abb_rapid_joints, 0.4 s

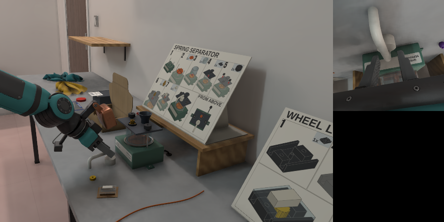R joints -17 -12 135 -35 17 44, 601 128 48, 69 4 -72, -6 100 0, 34. Camera 371 -646 463, 47 82 -32, 88 -48 5
MoveAbsJ [-17.2,-12.4,135.3,-34.8,17.0,43.7], vmax, fine, tool0;
g_MoveTo 34.4;

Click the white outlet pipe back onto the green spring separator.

MoveAbsJ [-17.0,-11.9,135.3,-35.5,16.4,44.3], vmax, fine, tool0;
